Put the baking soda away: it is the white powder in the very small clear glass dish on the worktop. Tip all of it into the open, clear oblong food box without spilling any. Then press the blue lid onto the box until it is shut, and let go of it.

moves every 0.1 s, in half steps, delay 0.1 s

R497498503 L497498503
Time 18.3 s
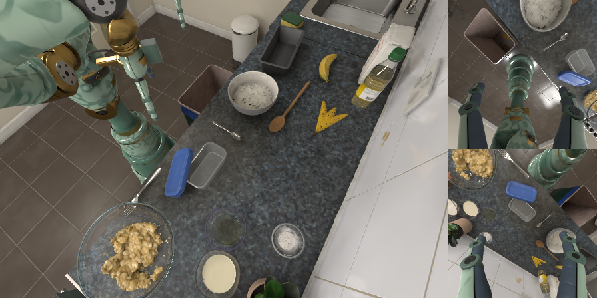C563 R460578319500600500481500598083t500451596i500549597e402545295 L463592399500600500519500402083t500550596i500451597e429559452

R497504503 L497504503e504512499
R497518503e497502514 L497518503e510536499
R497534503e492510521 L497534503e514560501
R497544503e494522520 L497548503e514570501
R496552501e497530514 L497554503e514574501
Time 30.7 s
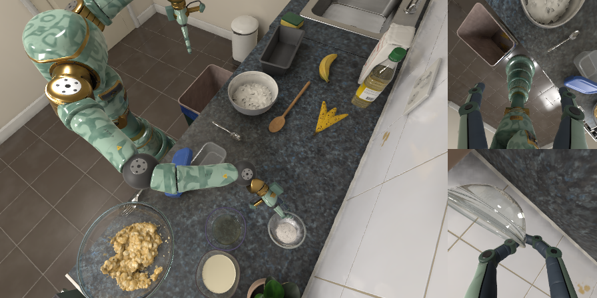C563 R531656277570546445517564575000t500496594i500504596e438622299 L463611399500600500519500402083t500550596i500451597e435587452

R488492522520514504500
R477490540527516502500
R465486557531516504500
R453482570534516504500
R445480578535518503500
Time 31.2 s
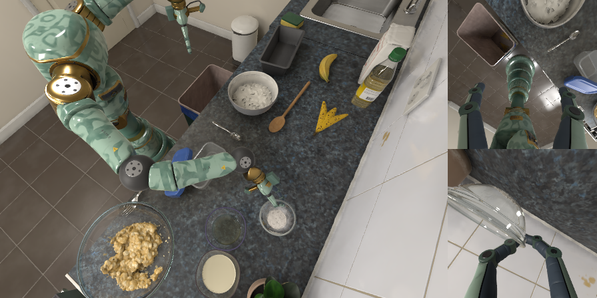C563 R525654286561559448525548584000t500496594i500504596e437620298 L463611399500600500519500402083t500550596i500451597e434587452

R439480584535516500500
R437482588537514499500
R434484588535514497500
R431482588535514497500
R430484586535514497500e492488491
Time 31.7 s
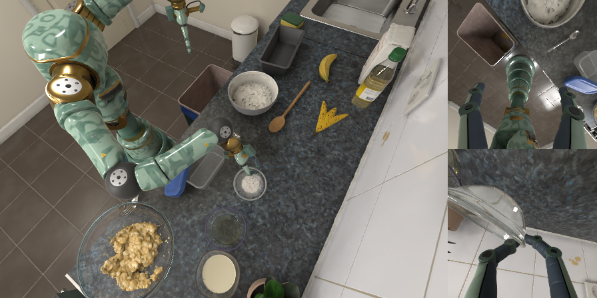C563 R509650309556574462538518591000t500496594i500504596e431619292 L463611399500600500519500402083t500550596i500451597e435587452

R432486582535512497500e488492490
R432486574536512494500e485498489
R431488567537512493500e483494488
R433488560537512493500e481492485
R436488551536512492500
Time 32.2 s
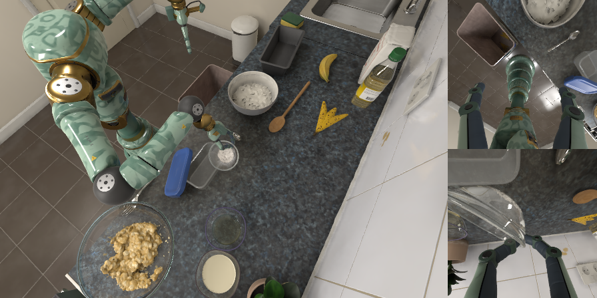C563 R491647329556581482548486586000t500496594i500504596e427616289 L463611399500600500519500402083t500550596i500451597e435587452

R445488540534512490500
R452488528534512490500
R466490513536512489500
R477496499536512489500
R488498490533514489500
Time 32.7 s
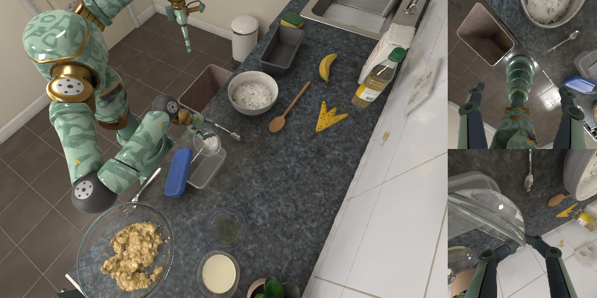C563 R480645336563578502554455571000t500496594i500504596e419613284 L463611399500600500519500402083t500550596i500451597e435588452

R495500486527514488500
R499500490517508492500
R497498497
hold
hold
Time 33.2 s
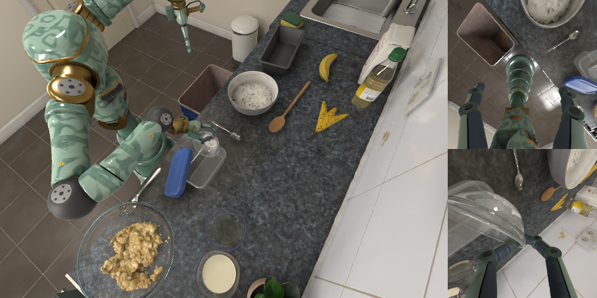C563 R479645334568573510556440558000t500496594i500504596e410609281 L463611399500600500519500402083t500550596i500451597e435588452

hold
hold
R499498501
R500498500
hold
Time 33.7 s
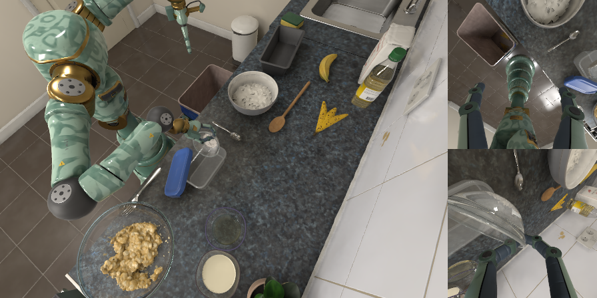C563 R479645334568573510556440558000t500496594i500504596e410609281 L463611399500600500519500402083t500550596i500451597e435588452

hold
Rt500522484i500468467
hold
R497496497506504495500
R496494487517510489500
R495492480526514487500
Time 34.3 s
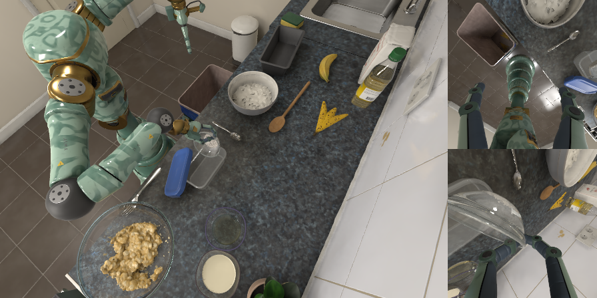C563 R479645333570571511555437555000t500496594i500503596e410609280 L463611399500600500519500402083t500550596i500451597e435588452

R494490476529516484500
R491490476530516483500
R490490477531516480500
R490492477529516479500
R488492475529516479500
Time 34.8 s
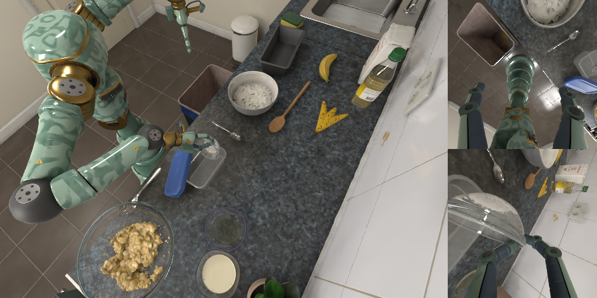C563 R478642327582555517550417527000t500496594i500503596e399603278 L463611399500600500519500402083t500550596i500451597e435588452

R487494477529516479500
R484496477528516477500
R482498478526516478500
R481500479525516477500
R482502481525516474500
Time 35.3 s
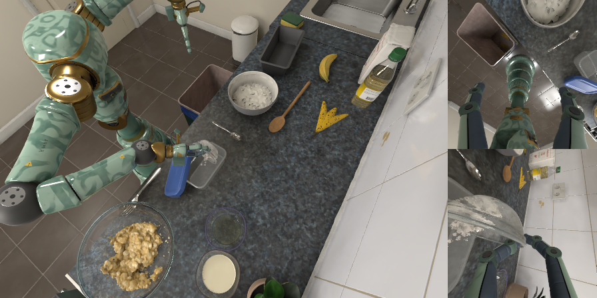C563 R475642320593533515534406498000t500496594i500503596e389603278 L463611399500600500519500402083t500550596i500451597e435588452

R481502482525516474500
R479504484524516473500
R477506484524516473500
R476508486522516471500
R478508488521516473500
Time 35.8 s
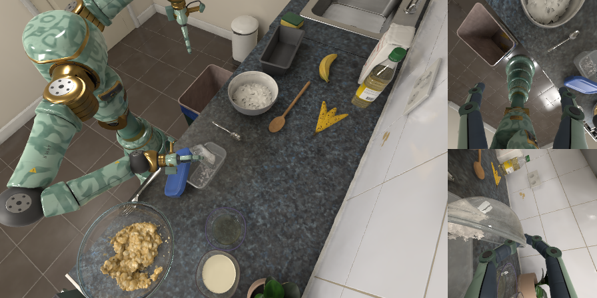C563 R470643315600507505508404473000t500496594i500504596e383610278 L463611399500600500519500402083t500550596i500451597e435588452

R478510491520516471500e538504497
R476510489518516470500e558496498
R478512491518516470500e571500500
R478514493518516470500e576510506
R479514495517514471500
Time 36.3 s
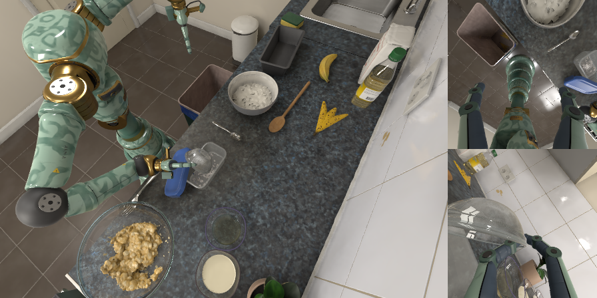C563 R465646311598481490478412458000t500496594i500504596e394611278 L463611399500600500519500402083t500550596i500451597e435588452

R482510495514514474500
R485510498511512476500
R486508499509510481500e543522514
R490506498506508486500e525518509
R494502500e510510505
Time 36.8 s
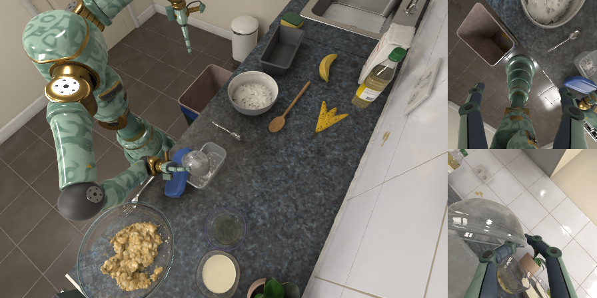C563 R461649310590463477457424452000t500496594i500504596e410616281 L463611399500600500519500402083t500550596i500451597e435588452

Rt500521485i500467466
hold
hold
R500492500495496510500
R503486500491492519500
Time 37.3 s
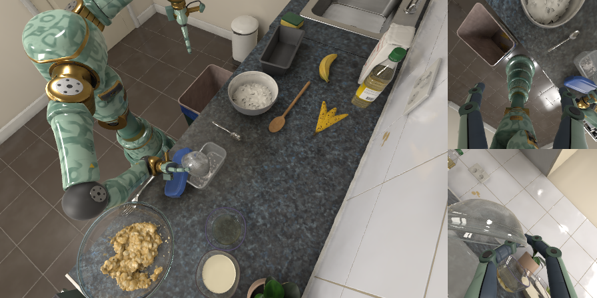C563 R461649310590462476456424452000t500496594i500504596e411617282 L463611399500600500519500402083t500550596i500451597e435588452

R507480499486488529500
R514478498483484535500
R521478499479480539500
R528480501474480543500
R537482501470480544500
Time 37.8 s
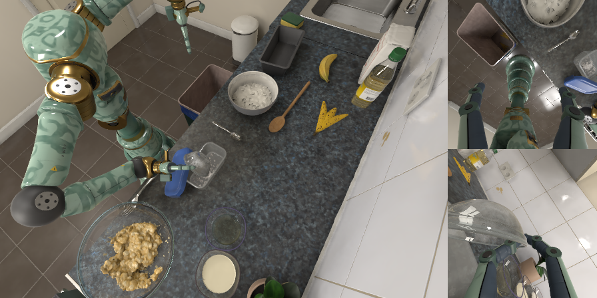C563 R465645309599489493487409462000t500496594i500504596e394608278 L463611399500600500519500402083t500550596i500451597e435588452

R542486505469478543500
R546488506469478543500
R549490506467478541500
R552494509466478540500
R555496512465480538500
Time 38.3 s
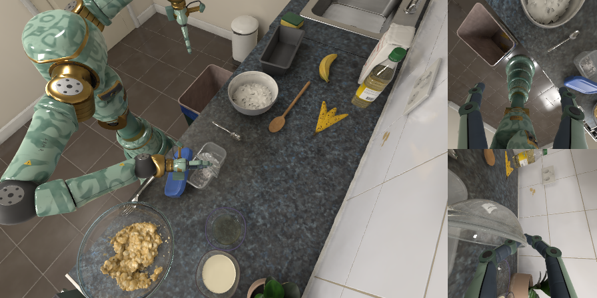C563 R478643310596528509529405492000t500496594i500504596e388601278 L463611399500600500519500402083t500550596i500451597e435588452

R559498514462480535500
R560500515460478534500
R560504515461478531500
R559508516459480530500
R555512515456480529500
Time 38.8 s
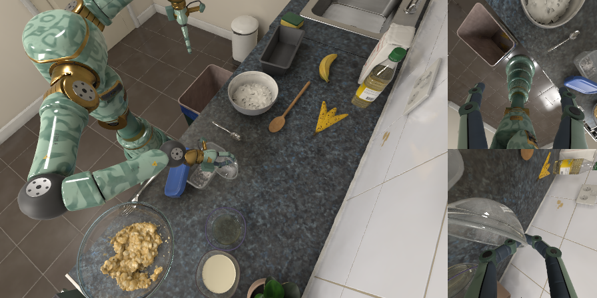C563 R495645313580559509554422531000t500496594i500504596e405600280 L463611399500600500519500402083t500550596i500451597e435588452

R550516516455478531500i500467464e579648544
R549518520455476528500e587616561
R549522523454476526500e585570566
R546524520451478524500
R542526519451480521500
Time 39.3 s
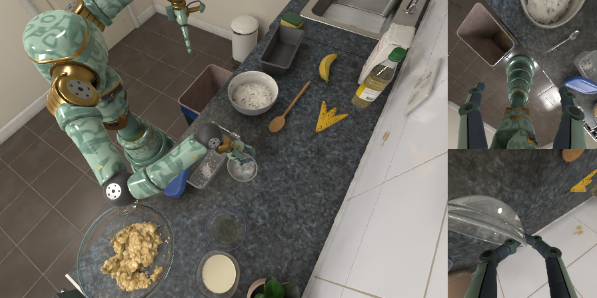C563 R509651317561579495560458568000t500496594i500503596e424629291 L463611399500600500519500402083t500550596i500451597e435588452

R535528517451480518500
R528530515450478516500
R519530515448478515500
R515530516450480514500
R512534513450480511500
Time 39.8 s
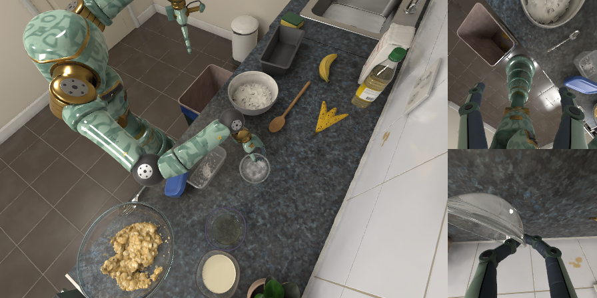C563 R517659321552580468548503588000t500496595i500503596e438633304 L463611399500600500519500402083t500550596i500451597e435588452

R511538509452480509500
R508540503462484506500
R503540500473490503500
R496534496486496502500
R492526497
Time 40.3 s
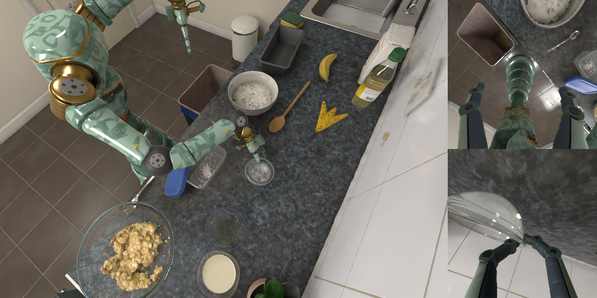C563 R520670322552569450535537586000t500496595i500503596e442636311 L463611399500600500519500402083t500550596i500451597e435588452

R489520497
R489516497
R490510498
R492508500
hold
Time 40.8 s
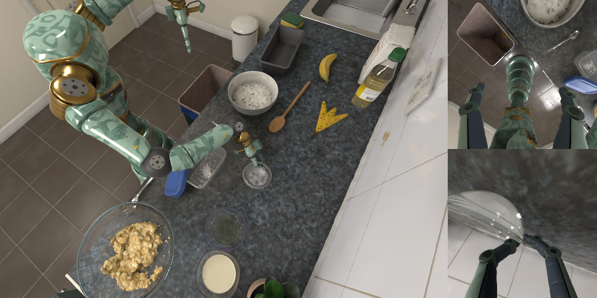C563 R518675320552569449535537586000t500496595i500503596e441638311 L463611399500600500519500402083t500550596i500451597e435588452

hold
hold
Rt500512494i500479486
Rt500501500i500499500
Rt500498500i500502500
Rt500496500i500504500
